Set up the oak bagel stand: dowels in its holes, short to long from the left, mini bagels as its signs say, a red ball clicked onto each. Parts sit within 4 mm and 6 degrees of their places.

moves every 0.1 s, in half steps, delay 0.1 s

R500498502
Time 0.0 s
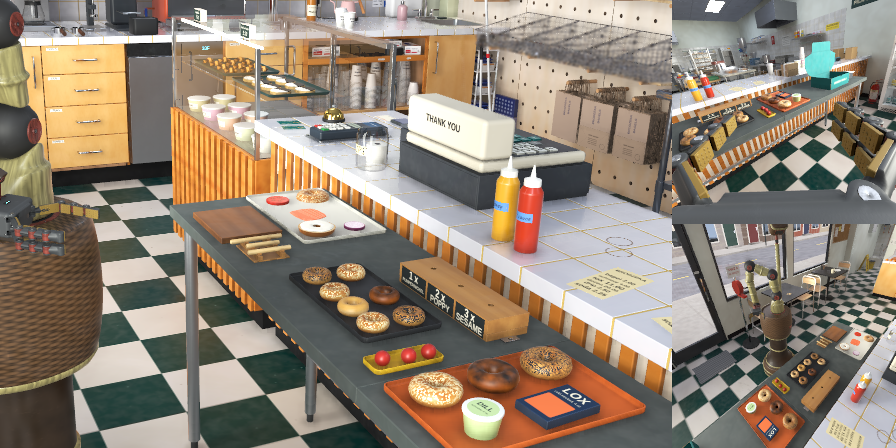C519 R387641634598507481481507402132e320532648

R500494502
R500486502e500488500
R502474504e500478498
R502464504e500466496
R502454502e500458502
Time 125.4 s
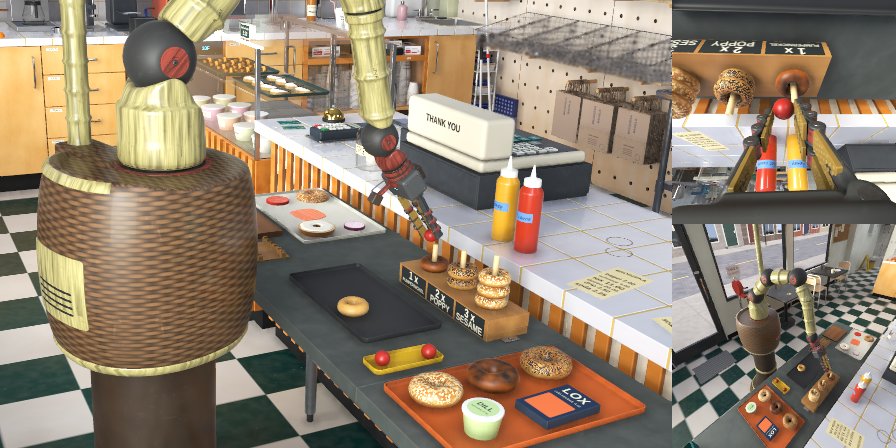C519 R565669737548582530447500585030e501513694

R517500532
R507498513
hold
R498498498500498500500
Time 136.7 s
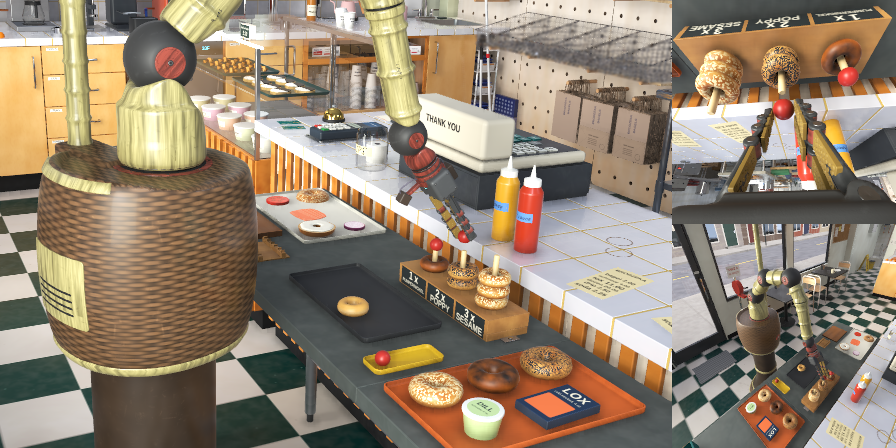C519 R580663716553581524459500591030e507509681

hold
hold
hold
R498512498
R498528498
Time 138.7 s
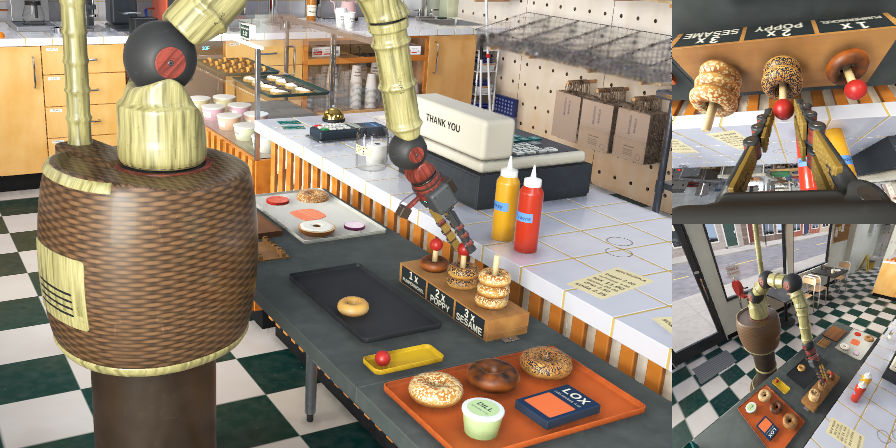C519 R580671715554581524459500591030e510517682

R494514497
hold
hold
hold
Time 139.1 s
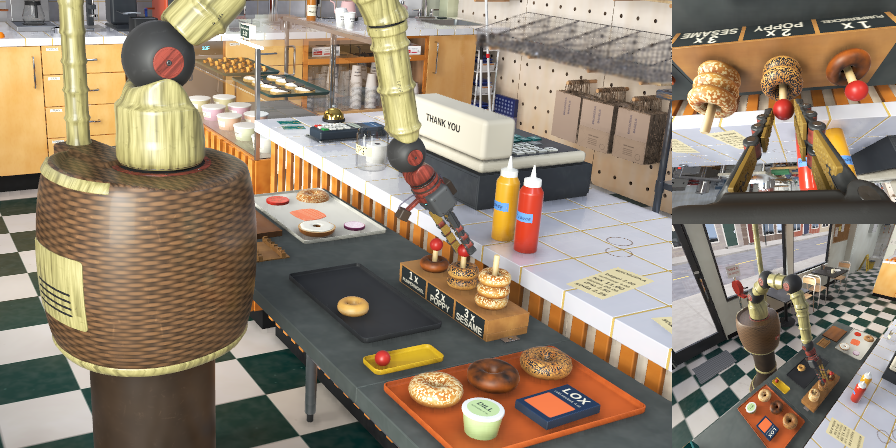C519 R580671715554580525459500591030e510517682

R494510495
R494506495498500502510
R494504495498500502506
R494500495498500502514
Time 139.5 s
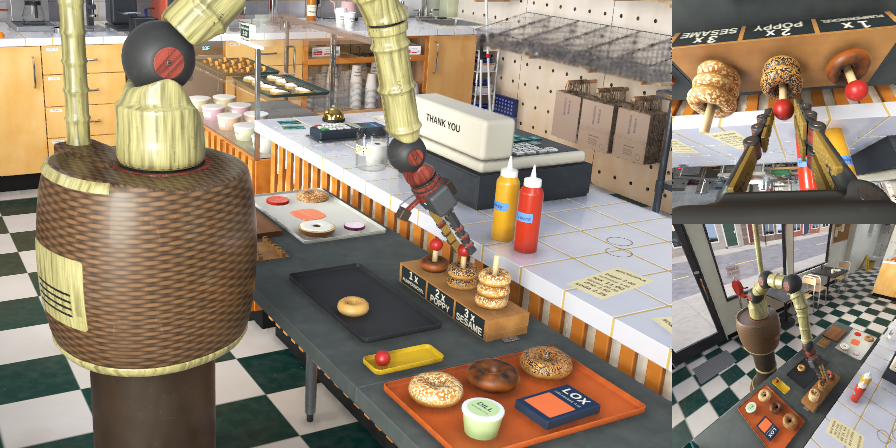C519 R580671716554580524459500591030e510517682

hold
hold
R498494498
hold
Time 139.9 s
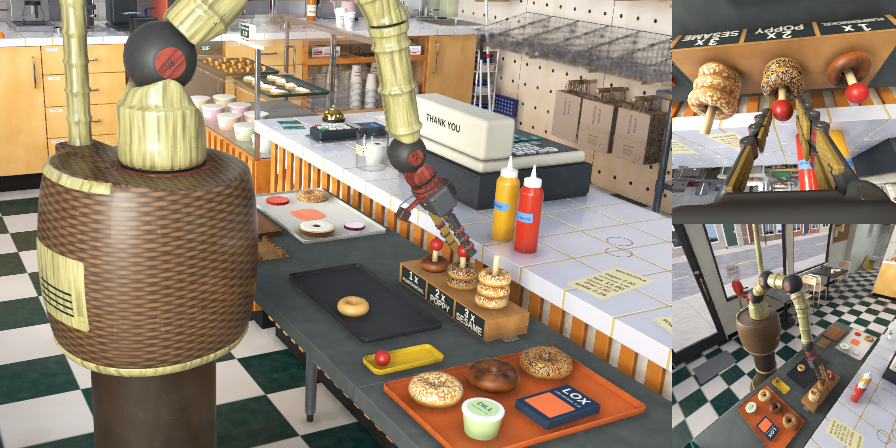C519 R580672715553581524459500591037e510517682

hold
R494494499
R485478493
R470462481500504500495
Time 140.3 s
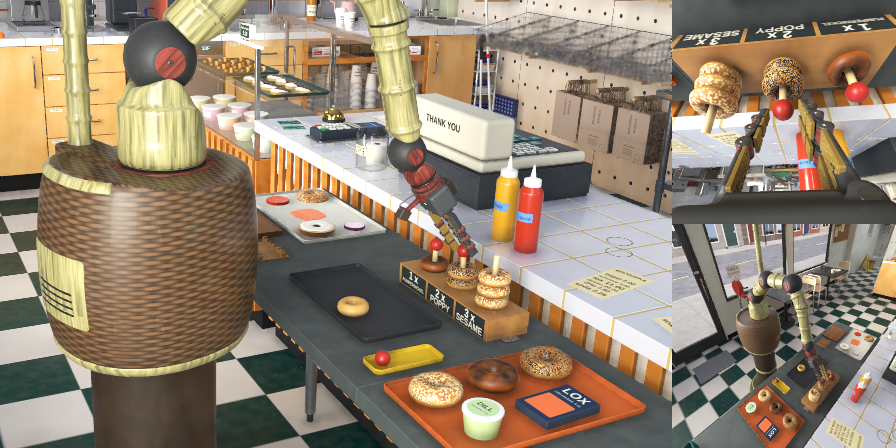C519 R580671715553581524459500591044e509515682

R450462453500516500500
R435478424500530500500
R429502401500544502500
R432518389500550502500
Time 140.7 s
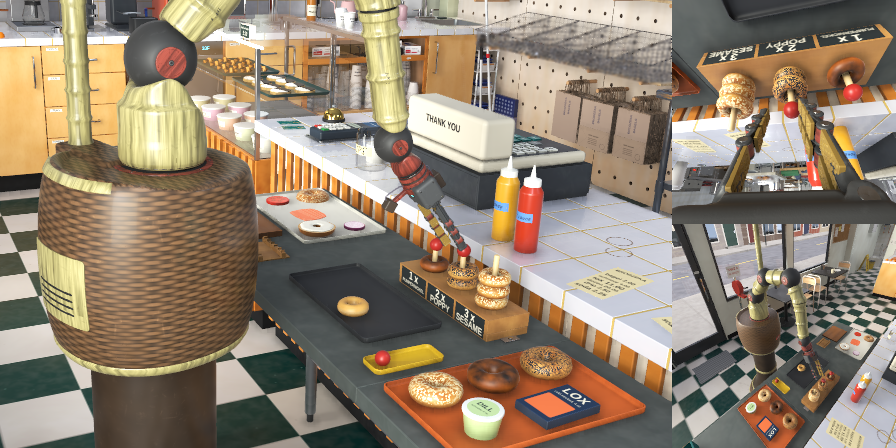C519 R571666706555581519469500595041e505509680

R432530385498554502500
R432534385498554502500
R432536385498554502500
R432536385498554500500
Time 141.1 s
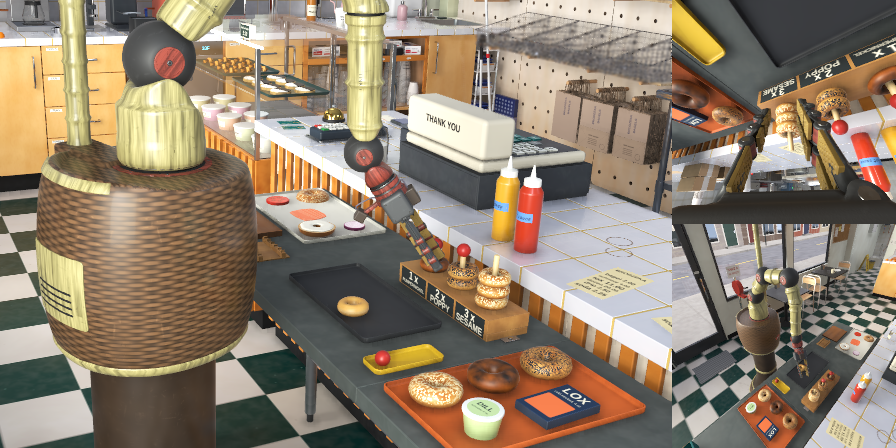C519 R557671684557582499504499600039e505510679

R430538385498554500500
R430540387498554502500
R432540391500552502500
R437538400500548500500
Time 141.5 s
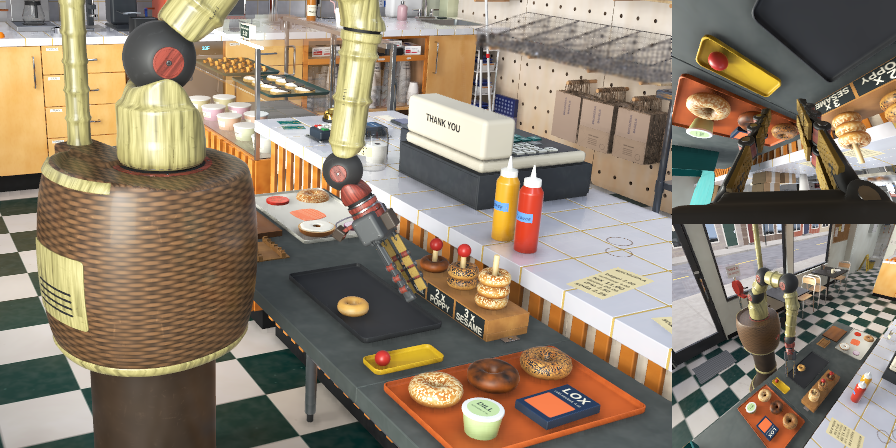C519 R542680659551583476544500590039e509519675

R446532415498542500500
R456526430498534502500
R470516453500524500500
R479510470500516500500
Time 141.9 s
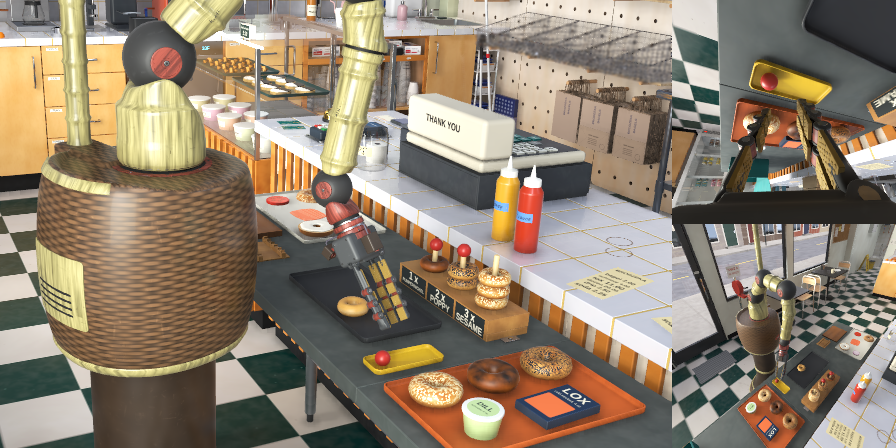C519 R533686643542583463566500575039e512525671

R487504485
hold
hold
hold
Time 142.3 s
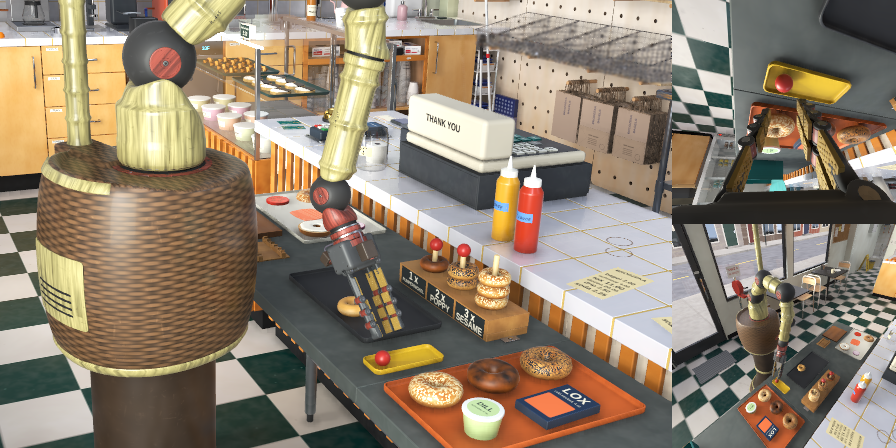C519 R531688640540583461569500572039e513527670

R498496500
hold
Re521506514
Re521506514
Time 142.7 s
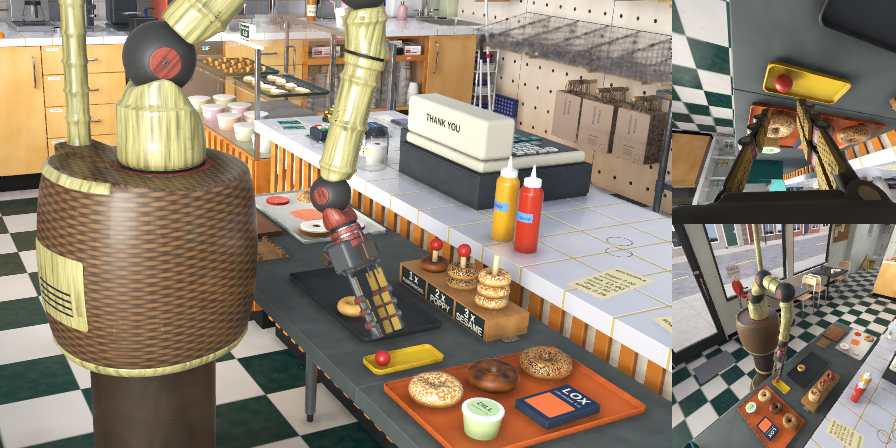C519 R531688640540583461569500572039e513526671

hold
hold
hold
hold
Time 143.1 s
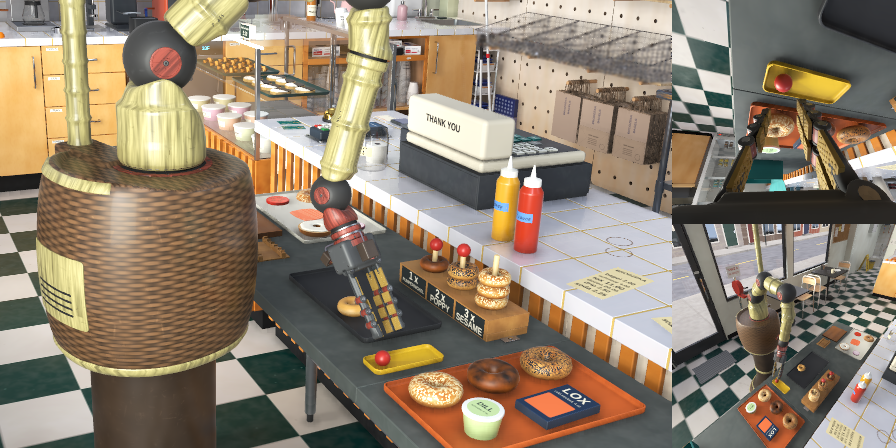C519 R531688640540583461569500572039e515527671

hold
R498520500500506500500
R500542500500510500500
R500554500500508500500
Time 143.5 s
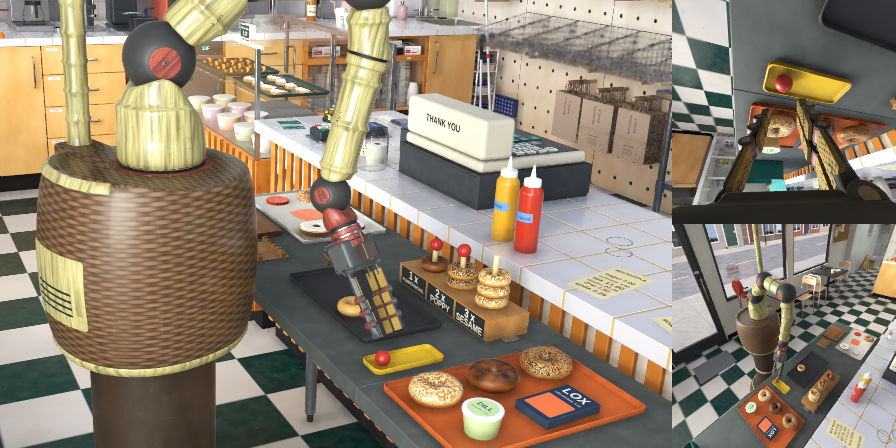C519 R531689640540583461570500571039e515528671

R500546500500504500500
R498538500
R496526500
R496514500
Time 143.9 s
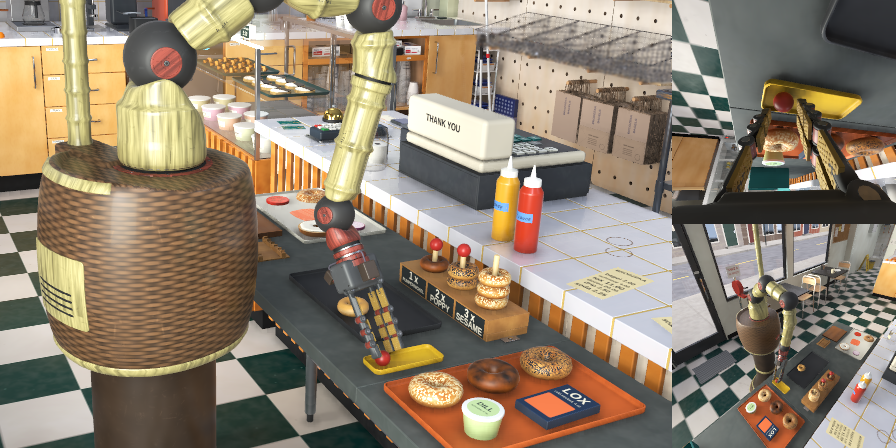C519 R532700640538583459573500568039e518540673

hold
hold
R498496500500500500461
hold
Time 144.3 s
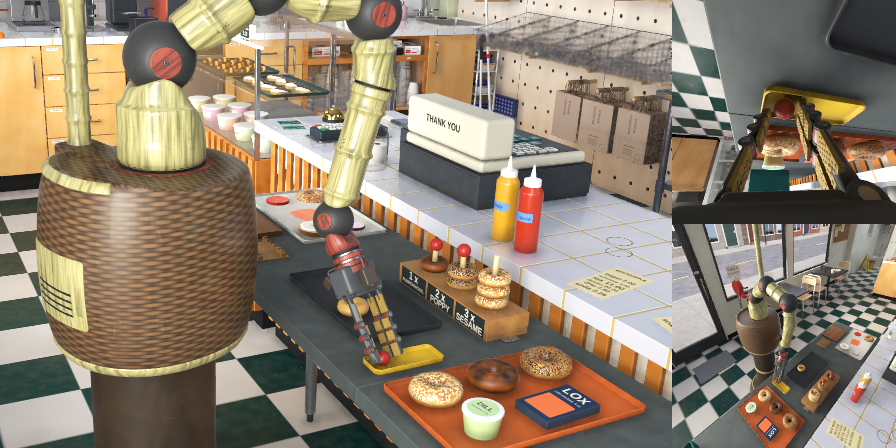C519 R531702640538583459573500568039e518541673

hold
hold
hold
hold
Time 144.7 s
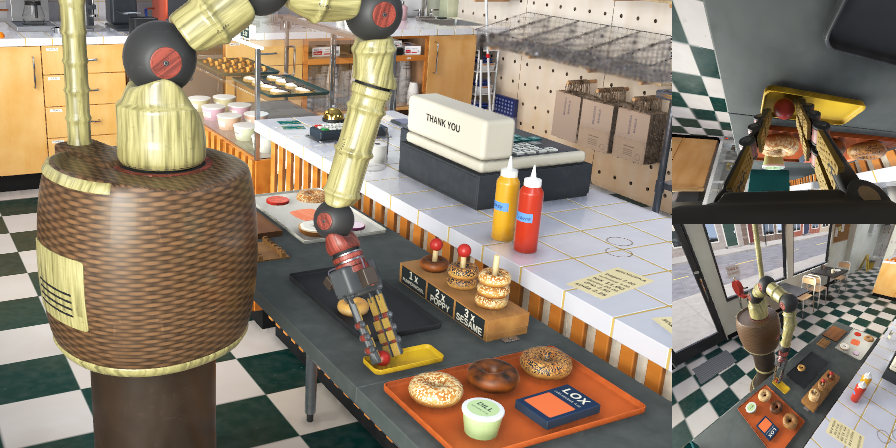C519 R531702640538583459573500568031e518541673

hold
hold
hold
hold
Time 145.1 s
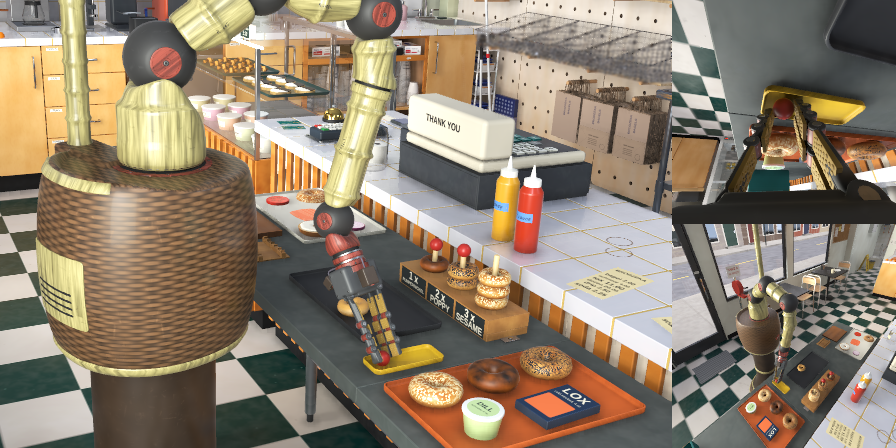C519 R531702640538583459573500568029e518541673

hold
hold
hold
hold
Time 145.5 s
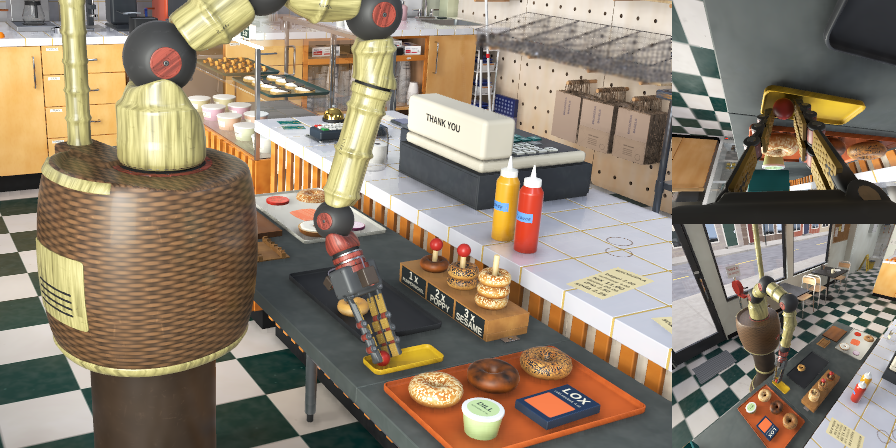C519 R531702640538583459573500568029e518541673

hold
hold
hold
hold
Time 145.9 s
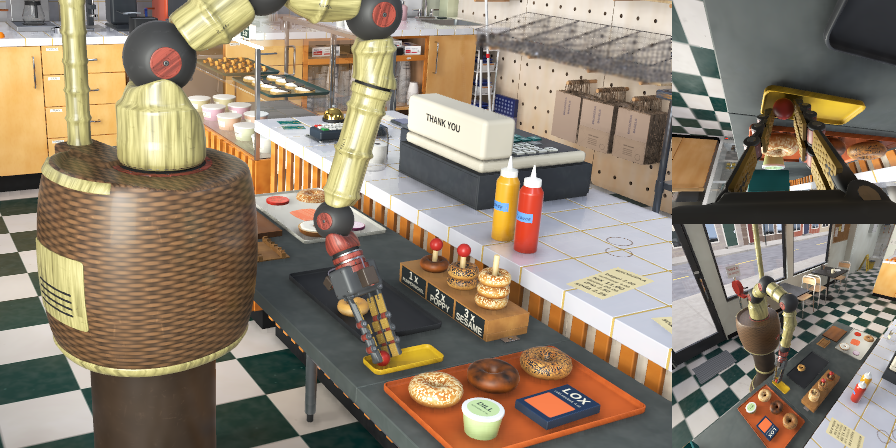C519 R531702640538583459573500568029e518541673

hold
hold
hold
hold
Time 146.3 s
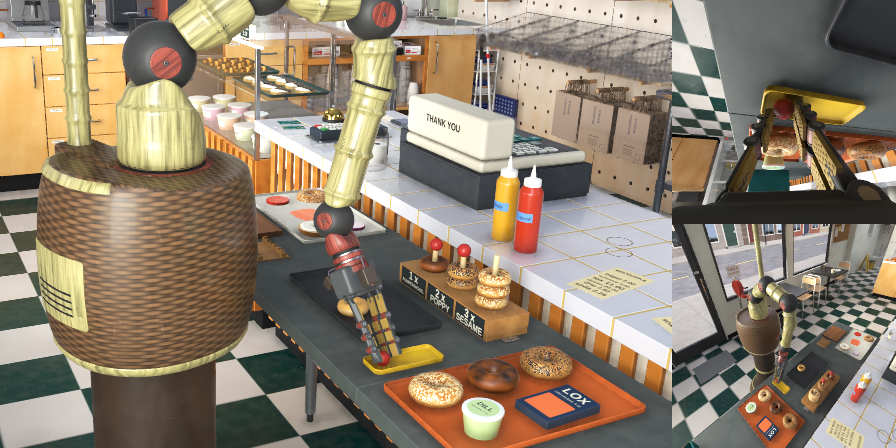C519 R531702640538583459573500568029e518541673

R498492500
R498472500
R500446502500498498500
R515420515500490498500
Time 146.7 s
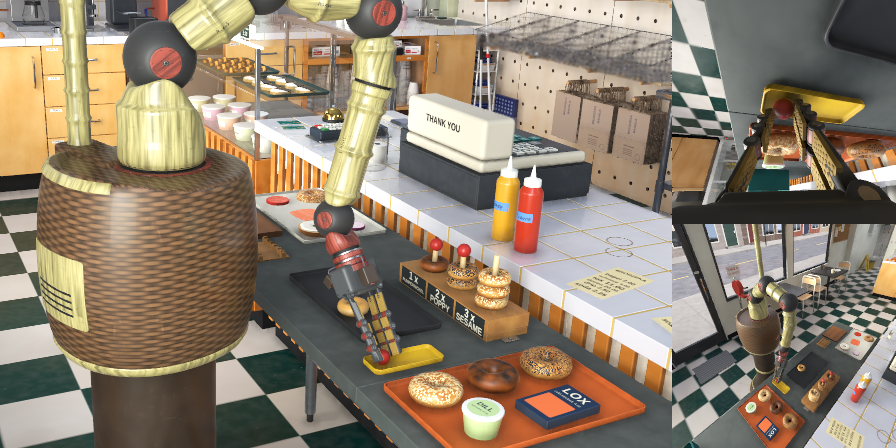C519 R532698640538583459573500568029e517536673

R535406533500478500500
R563410554500464500500
R584424570500452500500
R593436577500446500500
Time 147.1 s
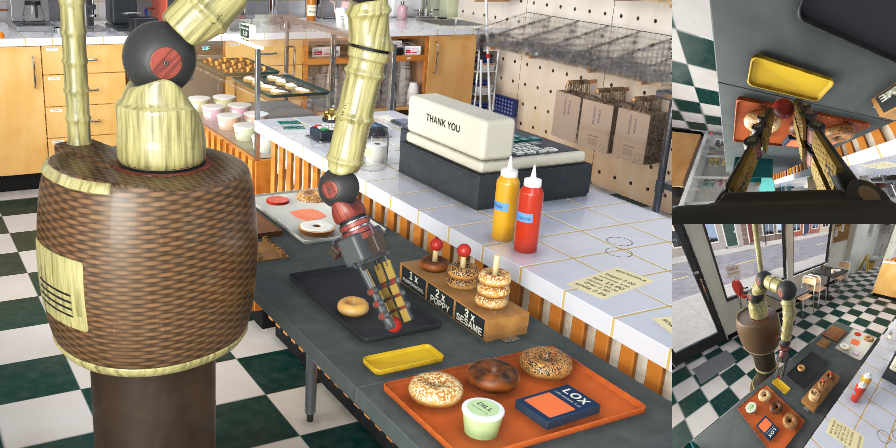C519 R538683646544583465562500578029e513521672

R595436579500444500500
R591436579500444498500
R591434579502444498500
R591434579502444498500
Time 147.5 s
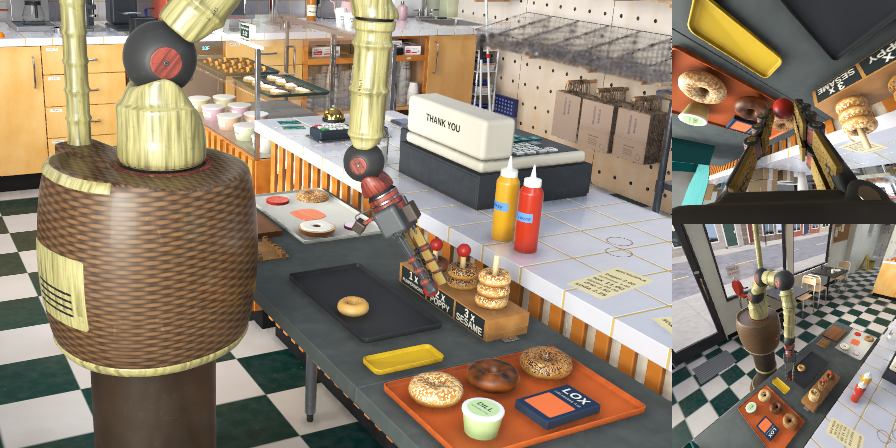C519 R558671662554583483529501596029e509509669

R591436579502446500500
R591446579502450500500
R591460575500458500500
R582478564500470500500
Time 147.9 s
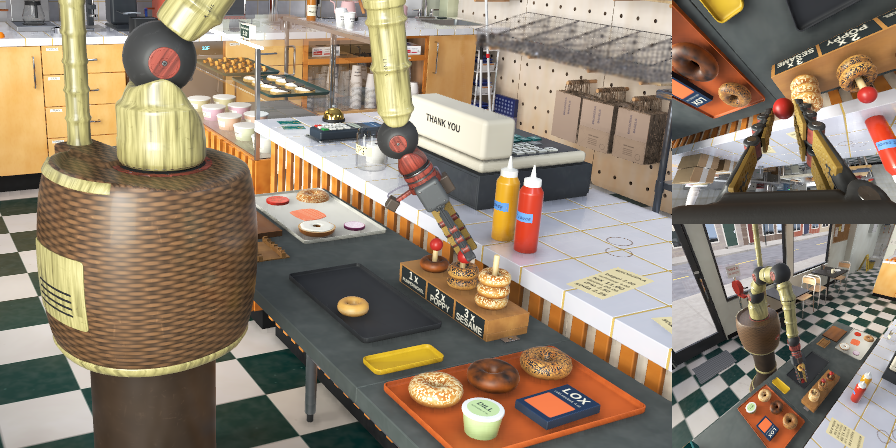C519 R579658680556583507488500599029e508501665

R568492551502480500500
R545500534502488498500
R526500521
R511496511
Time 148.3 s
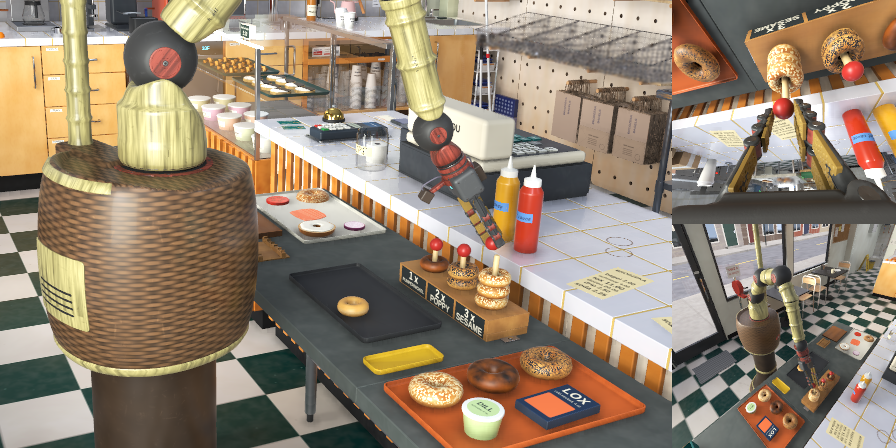C519 R592657689554583514475500597029e510505666

hold
hold
R496498498
R498502498
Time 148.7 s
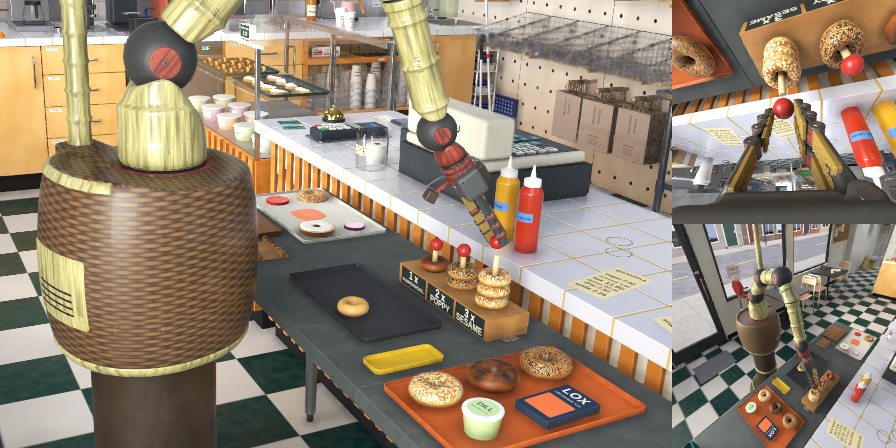C519 R593656690555583514475500597029e510505666

R496514496
R496528496
R494530495
R496520498
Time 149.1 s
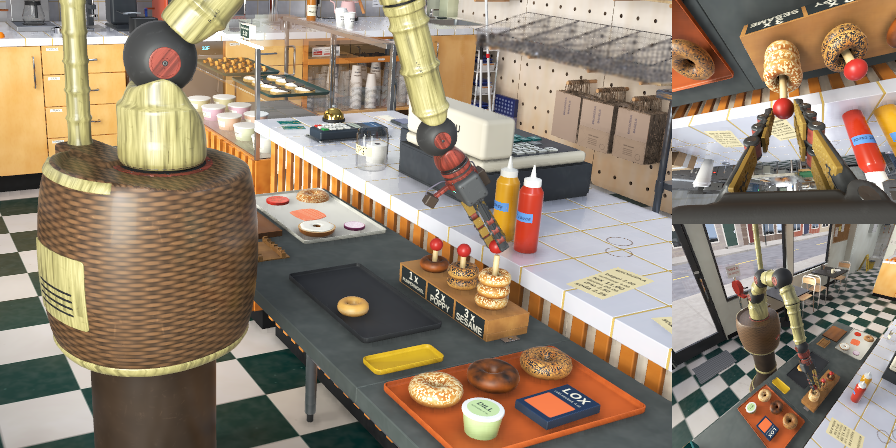C519 R593661690555583514476500597029e513509666

R494512499
hold
hold
hold
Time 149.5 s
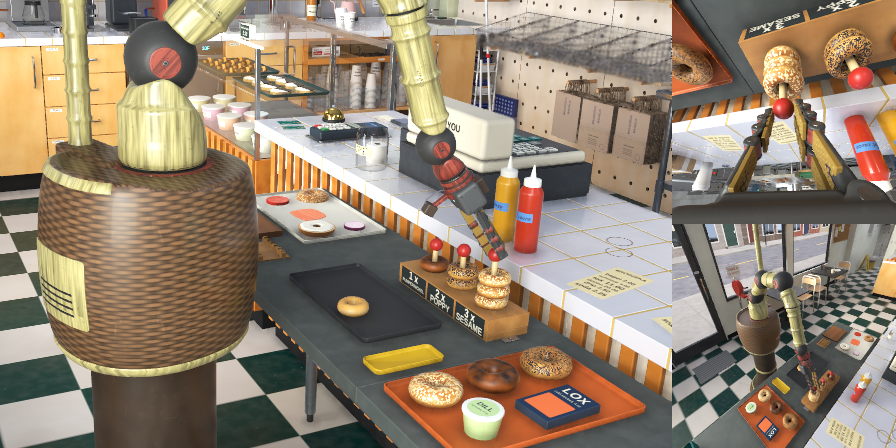C519 R593663690555583514475500597029e513510667

hold
R496504498
R496514498
R494518497
R492516497
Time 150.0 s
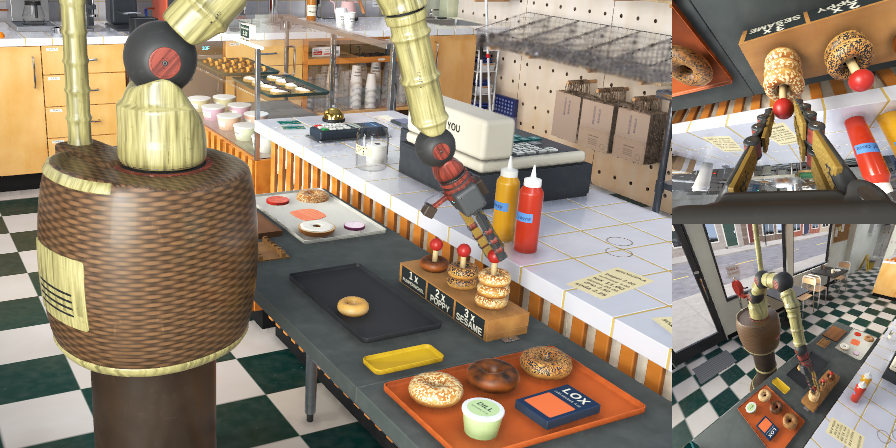C519 R593665689555582514475500597029e514512667

hold
hold
hold
R492512499
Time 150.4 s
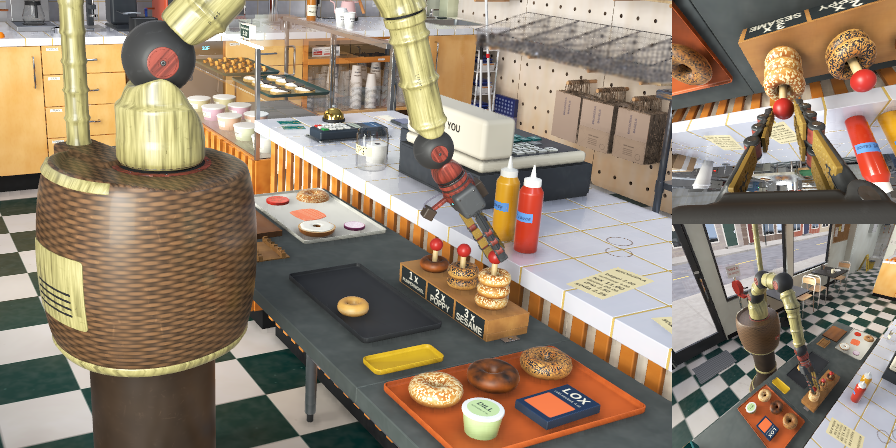C519 R593665689556582514475500597029e514512667

R492510497500500504510
R492506497500498504507
R492504497500498502515
R492502497500500502500
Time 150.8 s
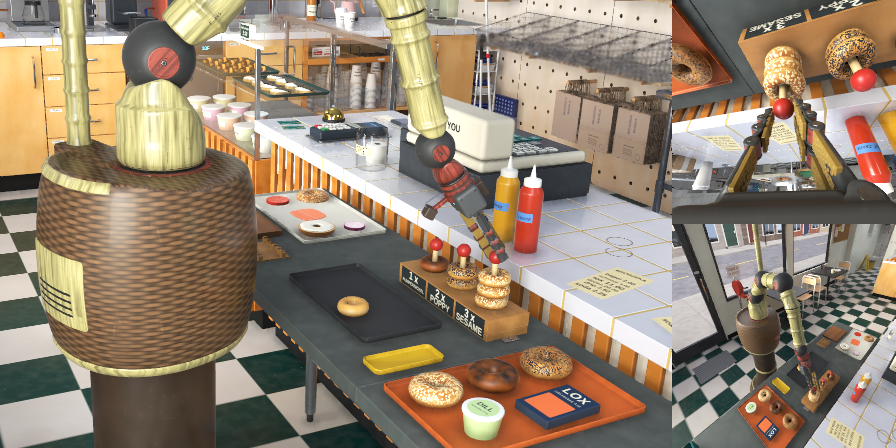C519 R593665689555583514475500597032e514512667

hold
hold
hold
hold
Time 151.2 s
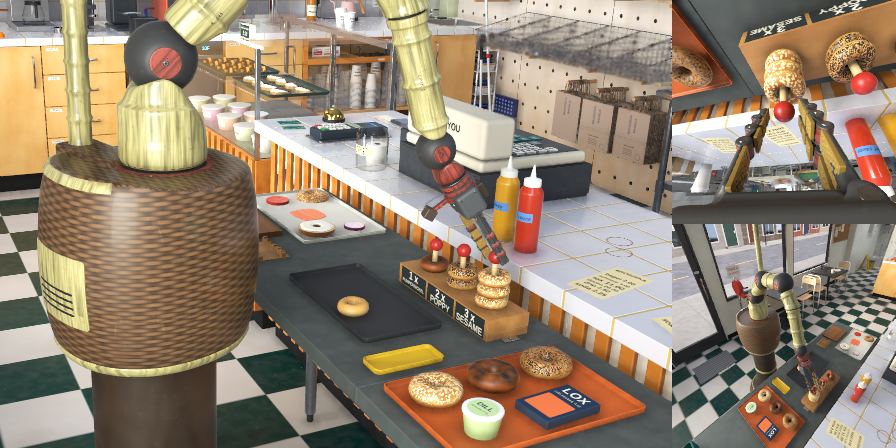C519 R593666689554583514475500597044e514512667

R496492500
R484476497
R467456493500500500526
R439434484
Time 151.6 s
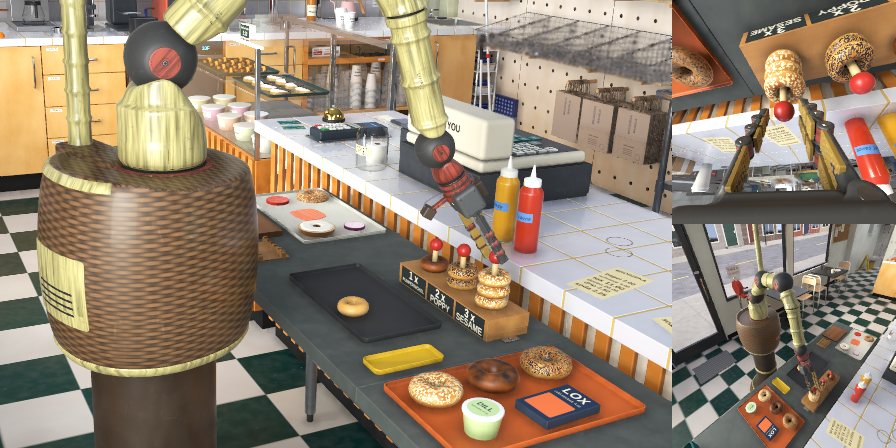C519 R591663689554583514475500597044e512508666

R418426478
R400434475
R394450472
R404464475
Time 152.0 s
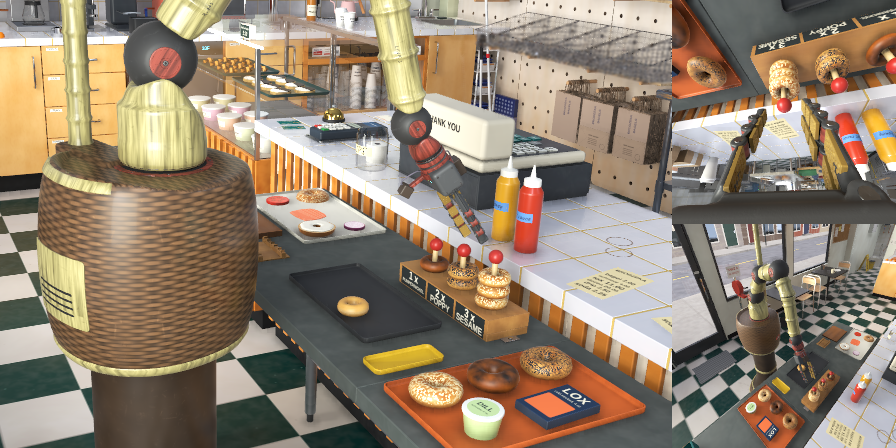C519 R574650684555582514475500597060e500493663

R424472479
R445480485
R463486490
R480492496
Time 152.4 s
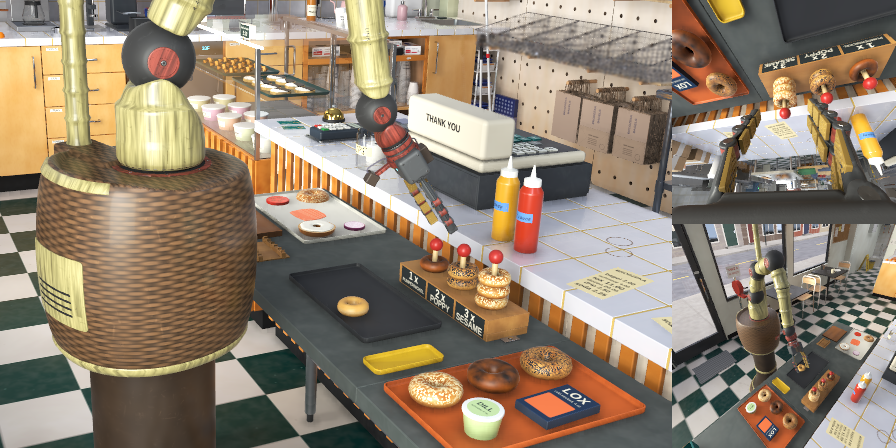C519 R560645681555583514475500597070e494487661

hold
hold
hold
hold
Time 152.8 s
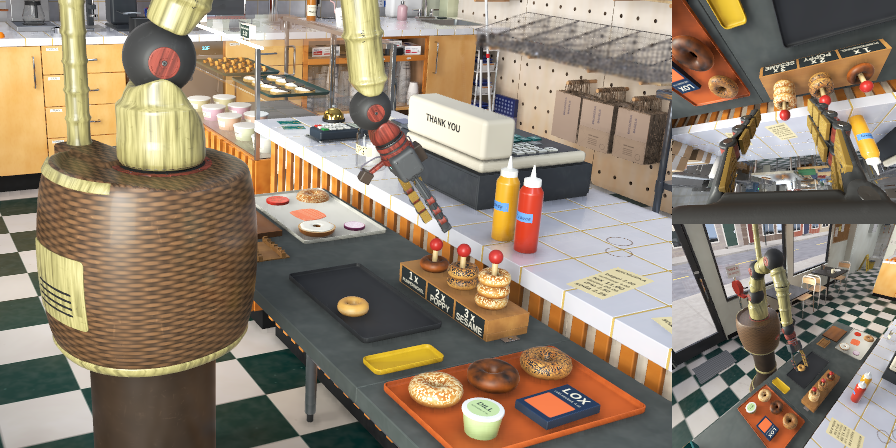C519 R559645680554583514475500597070e493487661

hold
hold
hold
hold
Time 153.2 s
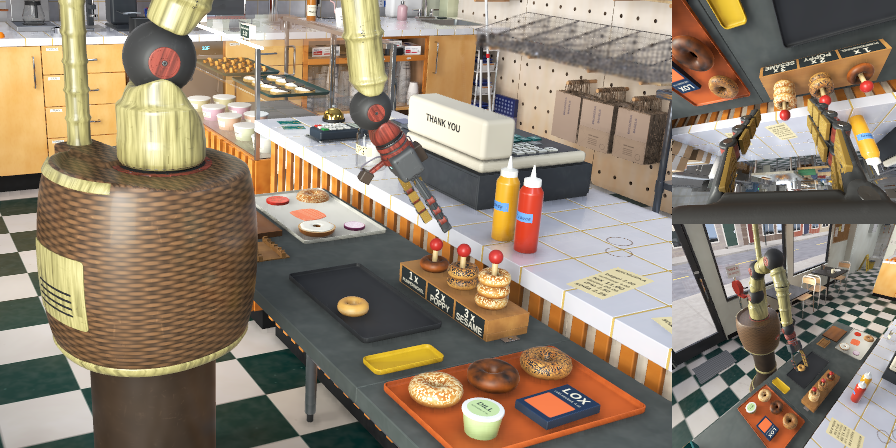C519 R559645680554583514475500597070e493486661

hold
hold
hold
hold
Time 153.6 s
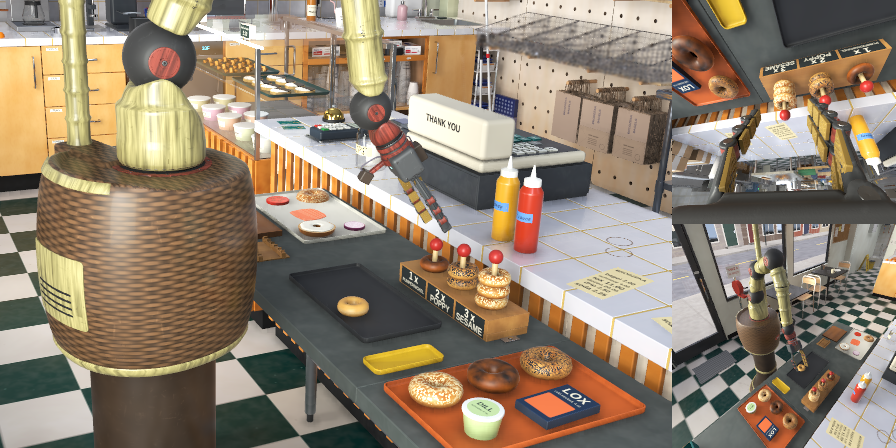C519 R559645680554583514475500597070e493486661

done
